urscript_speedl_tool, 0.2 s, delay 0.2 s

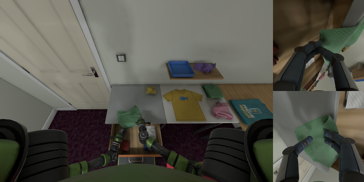R 23 888 283, -13 84 53, 1 53 -85, 30, tips 0 -24 146, 12 23 147, -12 23 147. L -116 952 195, 33 64 69, -1 -73 69, 0, tips 0 -1 143, 12 1 146, -12 1 145. Base. Head 0 55. Camera 1716, 0 82 57, 100 0 0

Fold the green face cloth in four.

speedl(in_tool([0.000, 0.000, 0.000, 0.00, 0.00, 0.00]), a=5) # right
rq_move(185) # right
set_thumb([0.000, 0.000, 0.000]) # right
set_index([0.000, 0.000, 0.000]) # right
set_middle([0.000, 0.000, 0.000]) # right
speedl(in_tool([-0.034, 0.012, -0.053, 0.06, 0.09, 0.00]), a=5) # left
rq_move(254) # left
set_thumb([0.000, 0.000, 0.000]) # left
set_index([0.000, 0.000, 0.000]) # left
set_middle([0.000, 0.000, 0.000]) # left
set_base([0.000, 0.000, 0.00])
set_head([0.00, 0.00])
